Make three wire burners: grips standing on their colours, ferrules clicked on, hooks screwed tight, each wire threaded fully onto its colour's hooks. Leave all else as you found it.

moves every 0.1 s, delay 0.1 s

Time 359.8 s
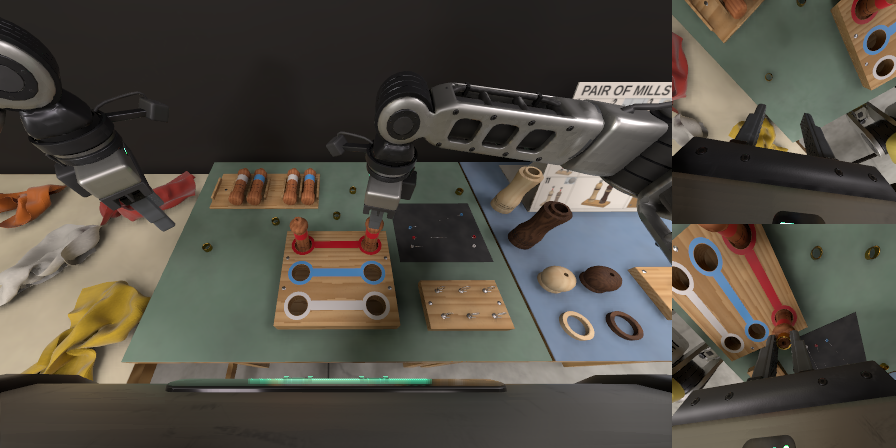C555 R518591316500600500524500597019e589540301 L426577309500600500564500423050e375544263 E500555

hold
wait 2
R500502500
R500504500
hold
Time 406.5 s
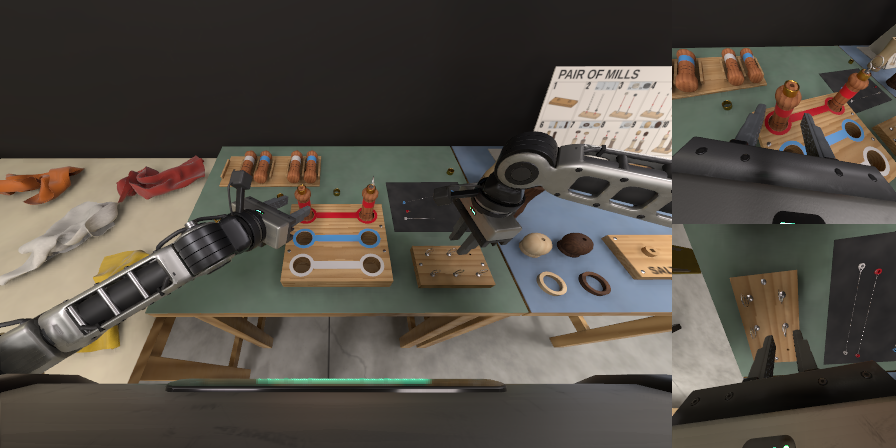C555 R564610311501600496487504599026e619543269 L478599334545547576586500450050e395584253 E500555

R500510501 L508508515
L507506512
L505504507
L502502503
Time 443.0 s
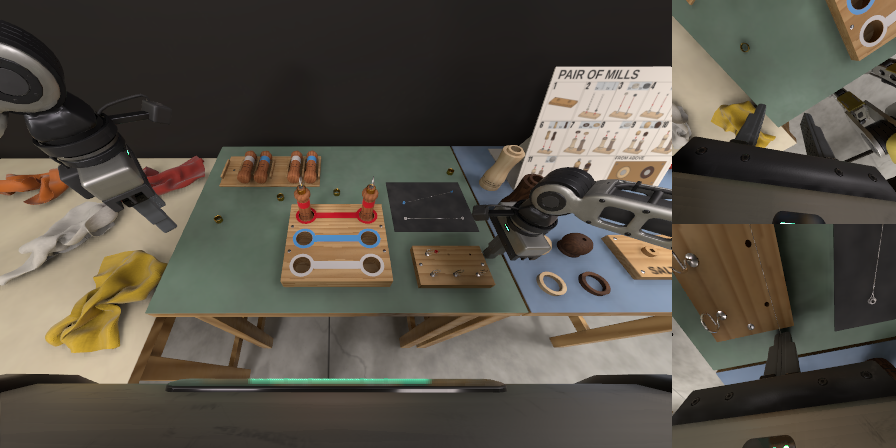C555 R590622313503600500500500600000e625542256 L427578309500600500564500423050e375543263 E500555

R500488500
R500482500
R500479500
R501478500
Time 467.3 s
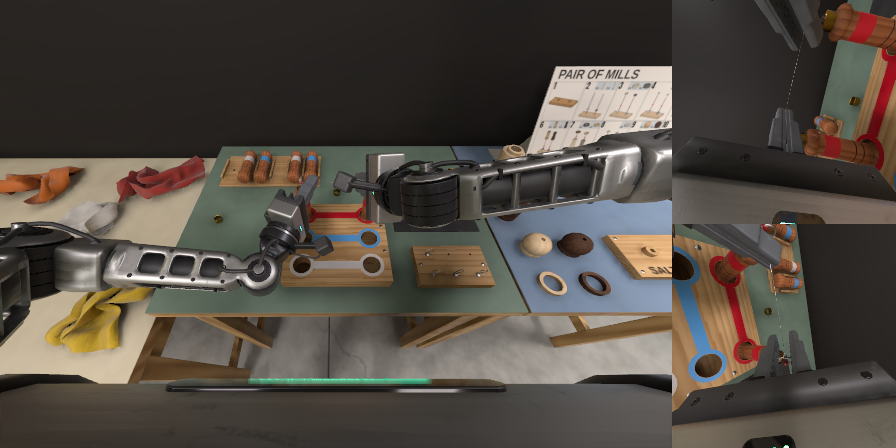C555 R511587338472555578496418557016e598540296 L488584338535492593499600509000e399568283 E500555

R500495502536498503500e496532492
R500495501537498503500e492529494
R500495499533498503500e491524496
R499497498520498502500
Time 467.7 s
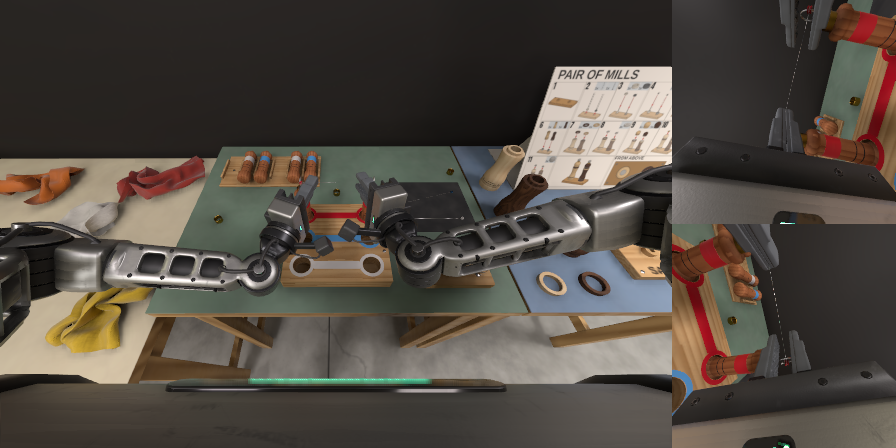C555 R512585339467502595500400502016e595557292 L488584338535492593499600509000e399568283 E500555

R499498500507499501484
hold
hold
hold
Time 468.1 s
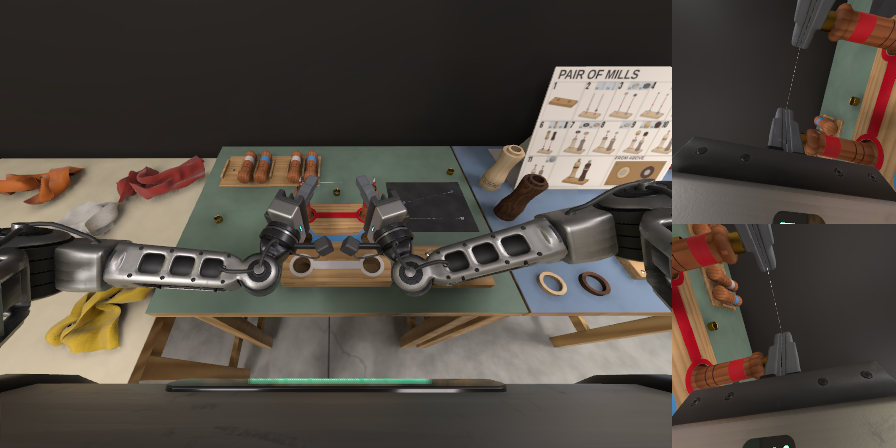C555 R512585338466491594501400491000e595558292 L488584338535492593499600509000e399568283 E500555

R500500500496500500500 L500500500496500500500
R500501501483500499500 L500502501483499500500
R501502501470500499500 L500503501471499500500e494481509
R500502500466500500500 L500502500466500500500
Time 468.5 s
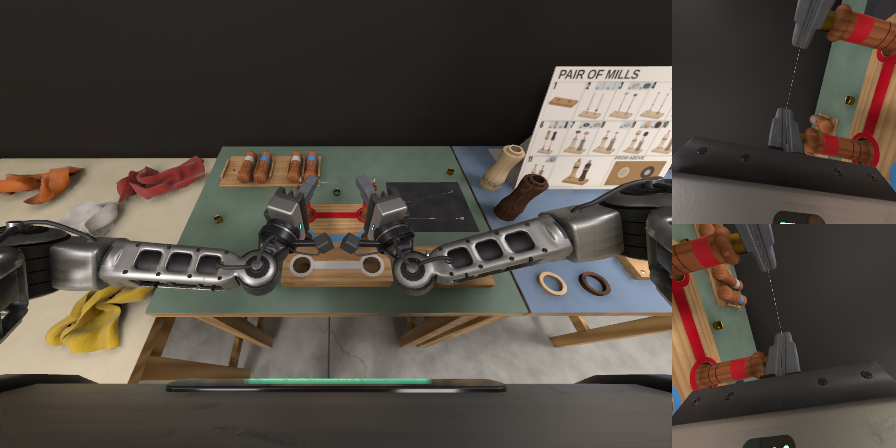C555 R512585339467507594501400508000e598553292 L488585339534508594499600492000e398564284 E500555

R500502499466500500500e508467505 L499502499465500500500
R500502499466500500500 L499502499465500500500
R501502499465500500500 L500502499466500500500
R501503499466500500500e501461505 L500503499466499500500
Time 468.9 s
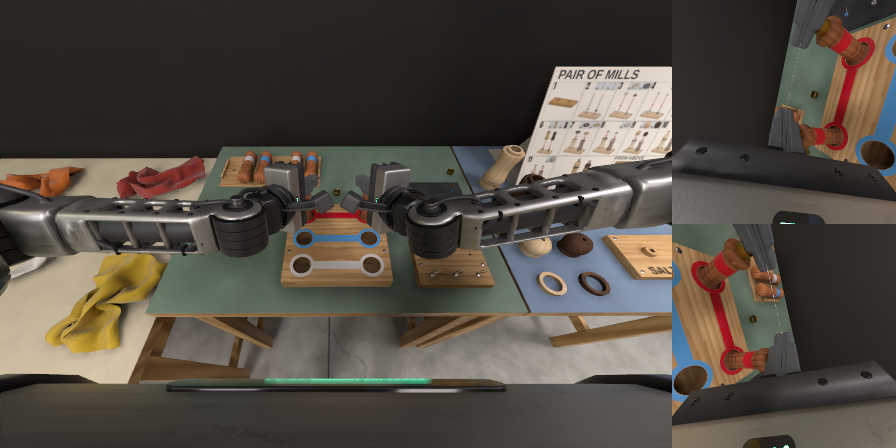C555 R511585339466551579501416555000e600539294 L487585339534552578499584445000e397552290 E500555

R501502500467500499500 L499502499466499500500
R501501500467500499500e495473505 L499502499466500500500e503485508
R501501499466500500500e494489505 L499502499467500500500e510480512
R502502499466500500500 L499503498466499500500
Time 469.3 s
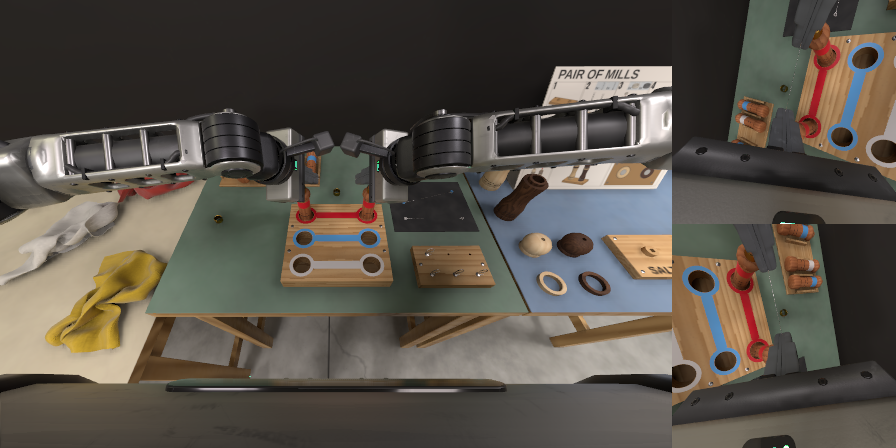C555 R511586339466582546500451587000e599528296 L488586339535582545499548412000e400543295 E500555

R502503499465500499500 L500501499465499501500
R502502499464500499500 L499501499464499501500
R501502499463500500500 L499502499464499500500
R502502498463500500500 L499502499464499500500
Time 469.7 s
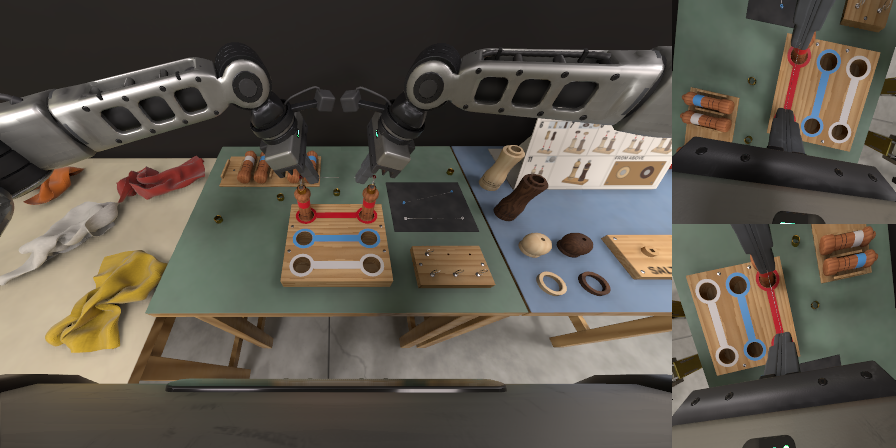C555 R511586339466594500500500600000e590529301 L488585338534594499500499400000e409540302 E500555

R502502498464499499500 L499502499464500500500
R502503498466499499500 L499502498466500500500
R501503498468500499500e455513513 L499503498468500501500
R501502498473500499500 L499502499473500501500
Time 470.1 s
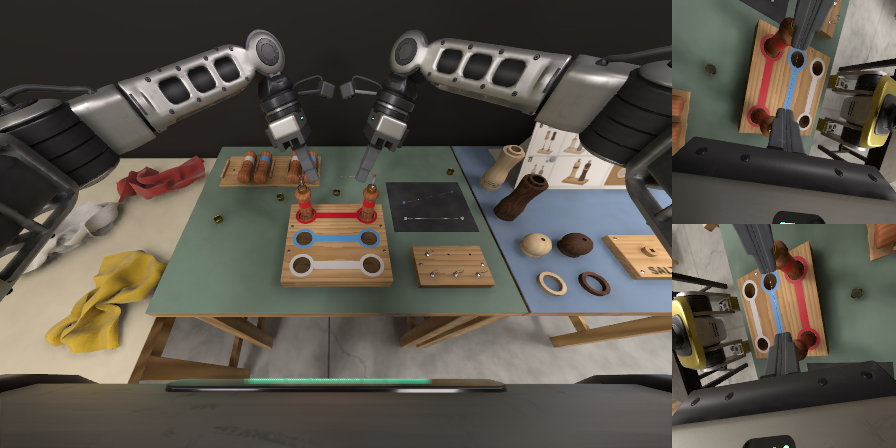C555 R511586338466581453499550587000e572535308 L488585338535581453500450413000e427543308 E500555

R501500500485500500500 L499501500485499500500
L499500500495499500500
hold
L499501500
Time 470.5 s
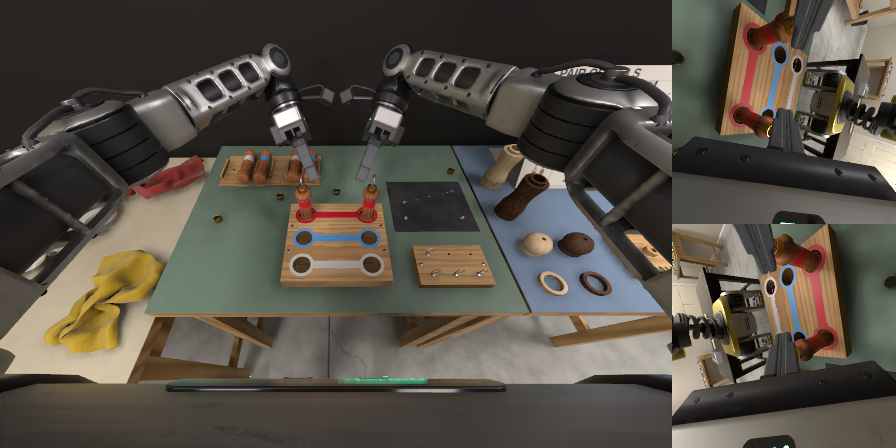C555 R511585338466571438499566575000e565537309 L488585338535570438500434425000e433543309 E500555

hold
hold
R501500500500500499516
hold
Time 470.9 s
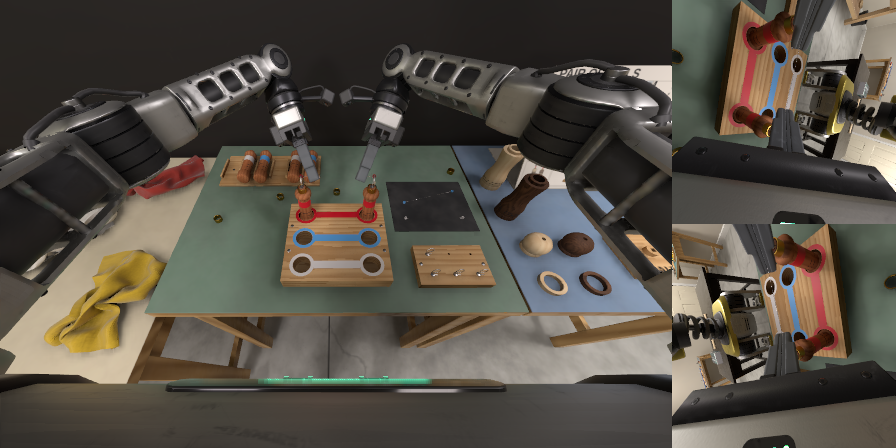C555 R511585338466571438499565576000e565537309 L488585338535571438500434425000e433543309 E500555

hold
hold
R500501500503500500500
R500501501513500500500
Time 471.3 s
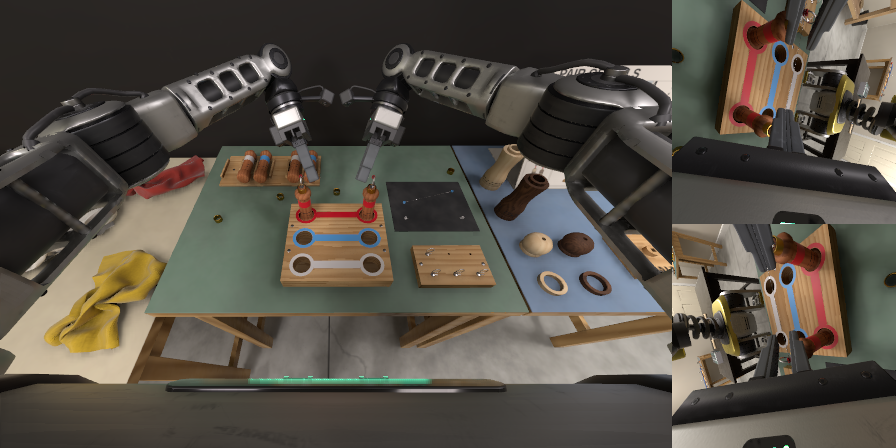C555 R512586338466571438500565576016e566536309 L488585338535571438501434425000e433543309 E500555

R501501503523501500500
R501501503530501500500e543482489
R500501503536500500500
R500501504539500500500e540479483
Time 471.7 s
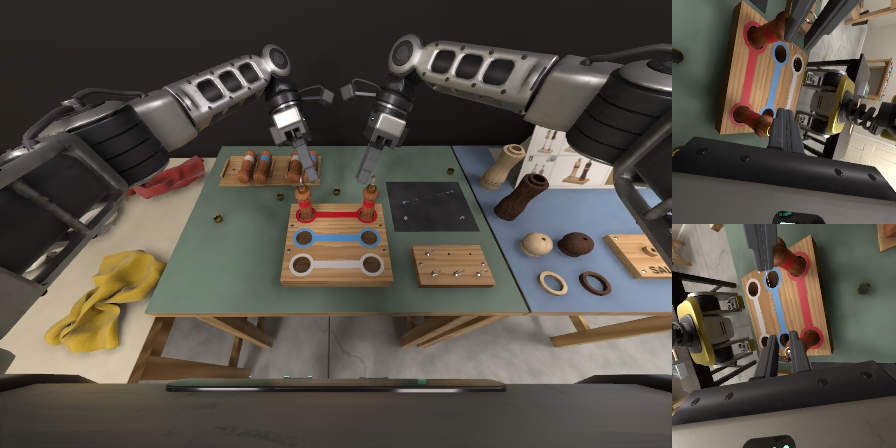C555 R512587339466589468501534594016e583530305 L488586338535571439501434425000e433544309 E500555

R500501503540500500500
R499499503539500500500
R498498503536499501500
R499498502533499500500e513495491
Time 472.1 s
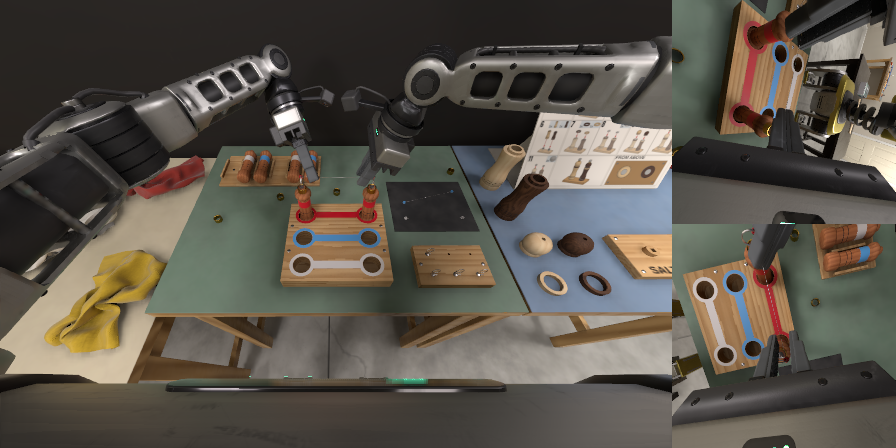C555 R512587340467593516501483599016e594524299 L488586338535571438501434425000e433543309 E500555

R500499502532500500500
R499498503531500500500
R499498503527500501500
R499497502516500501500
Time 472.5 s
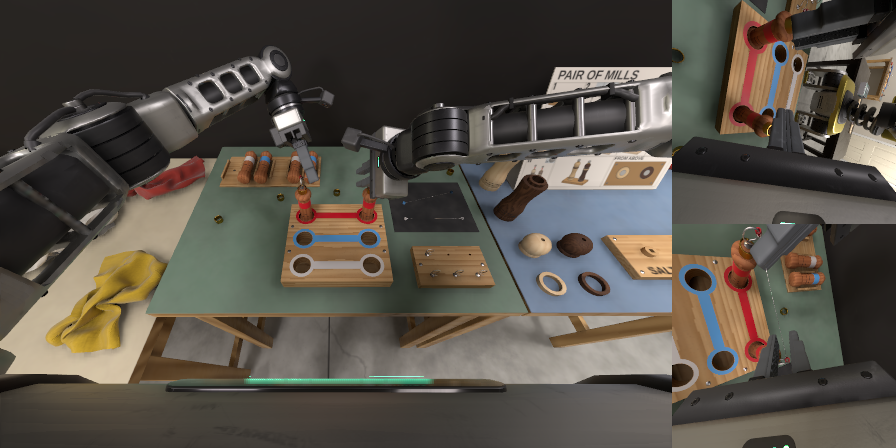C555 R512587341466573560500436577016e599529296 L488586338535571439501434425000e433544309 E500555

R500498501506500500484
hold
hold
hold
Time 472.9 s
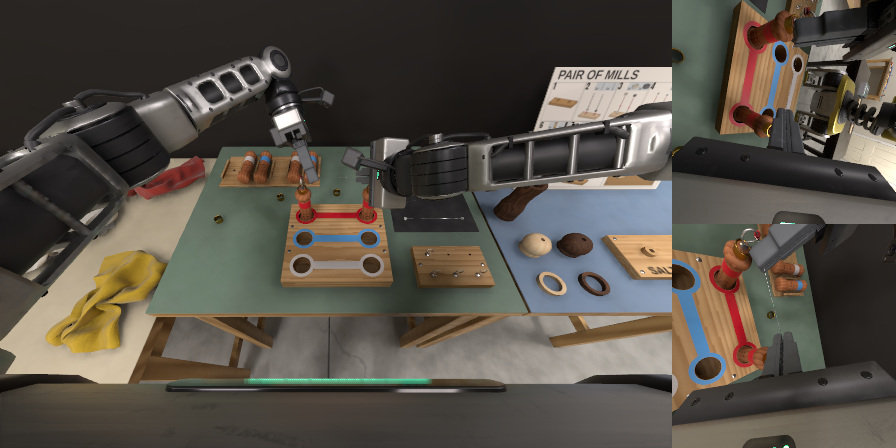C555 R512586341466566567501429571000e599531295 L488586338535571439501434425000e433544309 E500555

L500500500500500500516
hold
hold
hold
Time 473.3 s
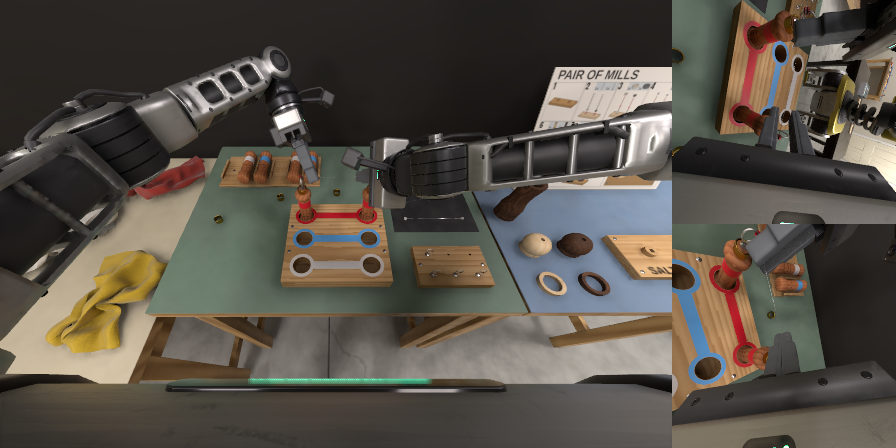C555 R512586341466566567500429571000e599531295 L488586338535571439501434425016e433544309 E500555

R500501500498500500500 L499499501
R500502500490500500500 L498496503
R500503500483500500500 L497493506501497502506
R500502500481500500500e495479503 L496491507503489507500
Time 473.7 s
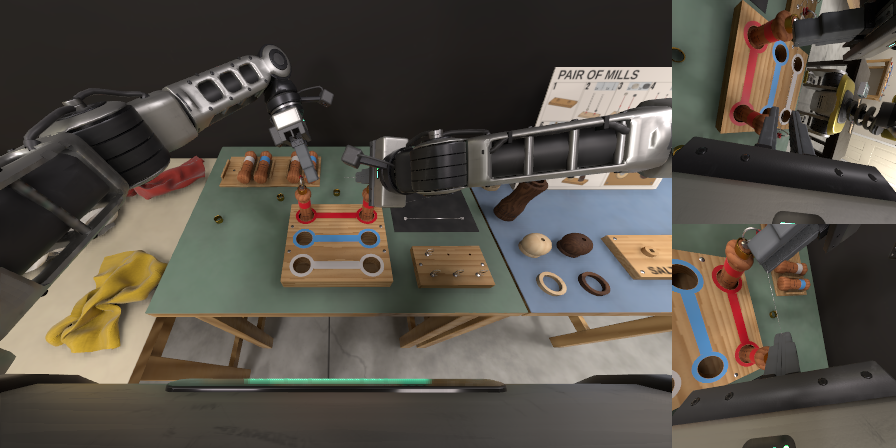C555 R512587342466572560500436577000e599527296 L487585339535571439501434425016e433543309 E500555

R500502499481500500500 L494490506504479512500
R500502498482500500500 L494493501506469517500e458489492
R500503498483500500500 L495497498508463521500e458487490
R500501498489500500500 L495498496508458524500e465480490
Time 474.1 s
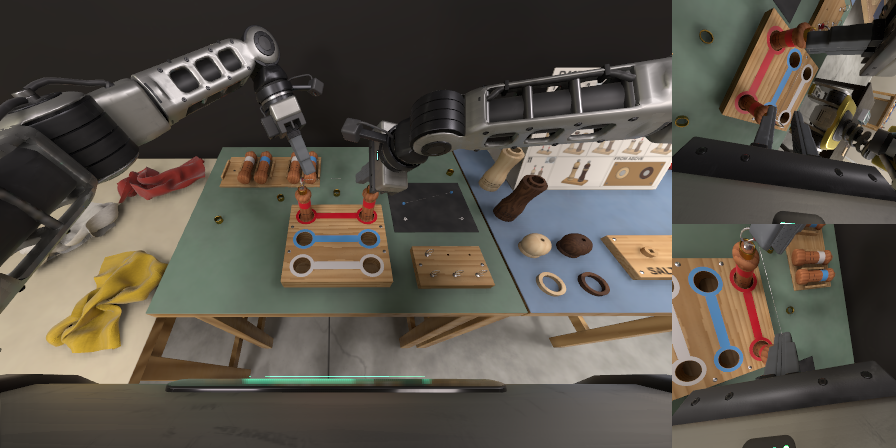C555 R512588341466586538501459591000e596522297 L485582340537583458541445427022e418538306 E500555

R500500499 L495497495508455526500e476476492
R500501499499500500500 L494498493509454526500
R500500500 L493497493509456525500
L493497494507464519500
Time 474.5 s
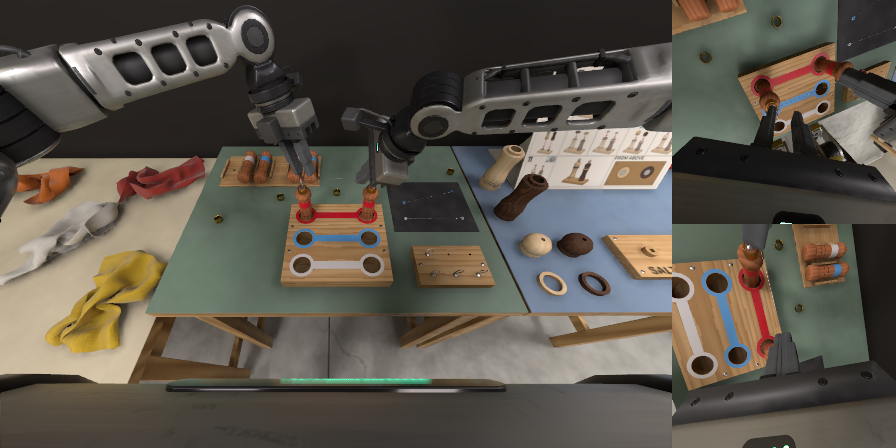C555 R512588341466588532500466594000e596522298 L482581338519598490592479467022e412528304 E500555

L495498496505475513500
L497499498502486507500
L499500499500495503500
hold
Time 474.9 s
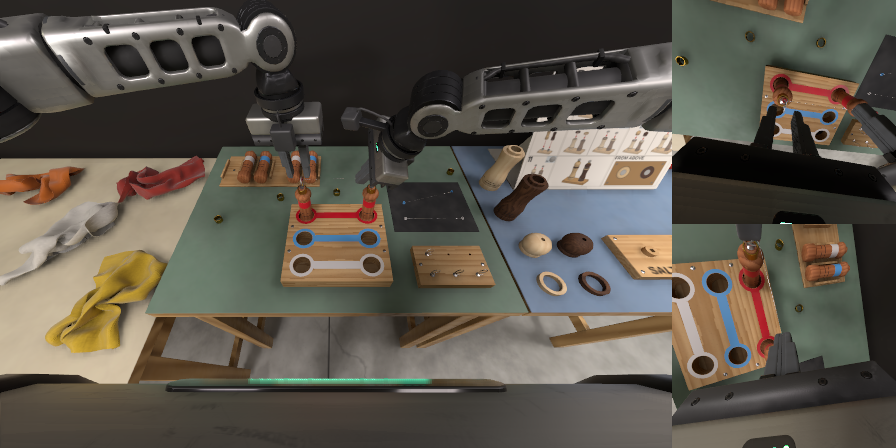C555 R512588341466588532500466594000e596522298 L480580337504600500600496497022e414524305 E500555

L500500500
hold
hold
L500506500
L500511500
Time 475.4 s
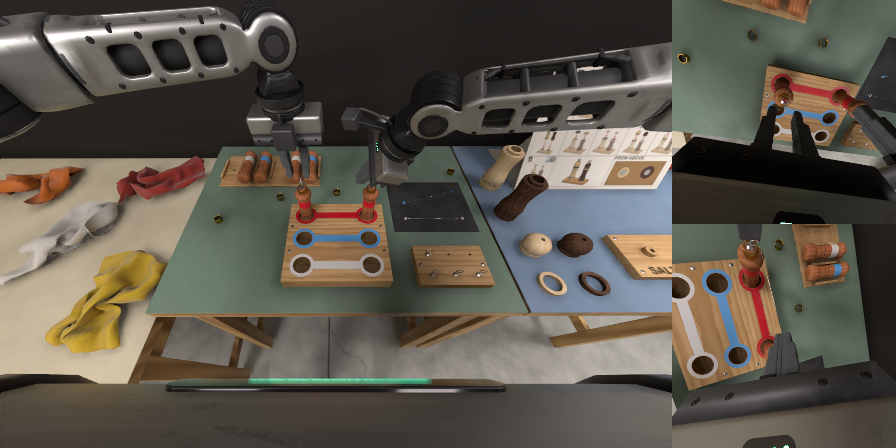C555 R512588341466588532500466594000e596522298 L481580337504600500600496497022e414525305 E500555

L500513500
L500510500
L500505500
L500502500500500500478
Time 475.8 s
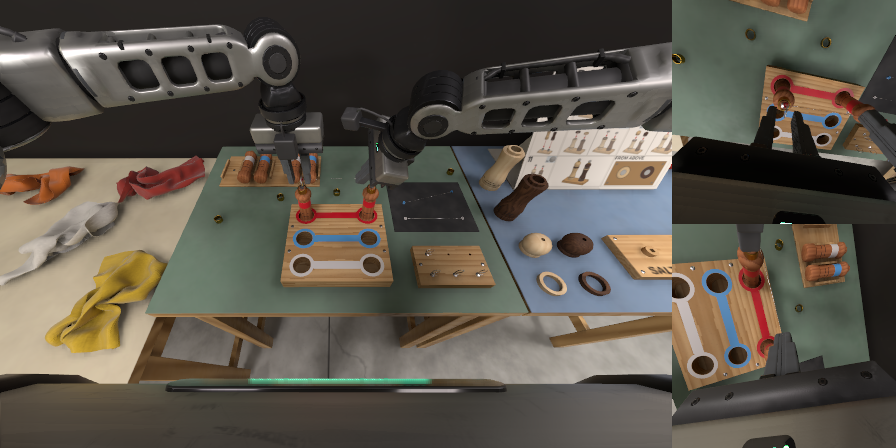C555 R512588341466588532500466594000e596522297 L481585337504600500600496497022e414527305 E500555

hold
hold
hold
L499500500500503500500
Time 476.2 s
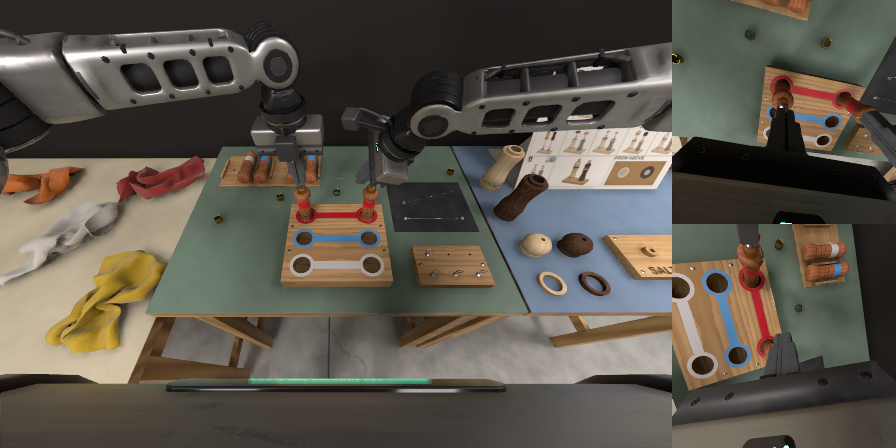C555 R512588341466588532500466594000e596522298 L481585337504600500600496497001e414527305 E500555

L497500500500521499500e496497498
L495499500501540498500
L494499501501549497500
L494500501501550498500
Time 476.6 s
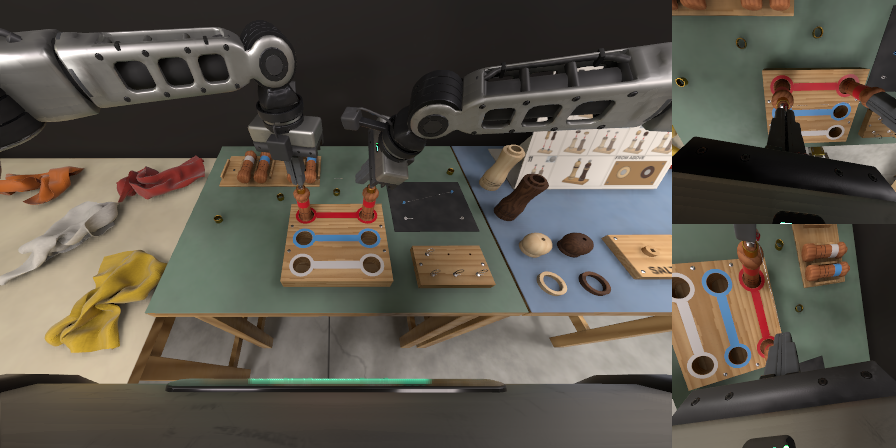C555 R512587341466588532500466594000e596522298 L479585337506600499591494459001e412527304 E500555

L495500501502550499500
L496500502503551499500e500499500
L497500502503551499500
L498500502503550500500
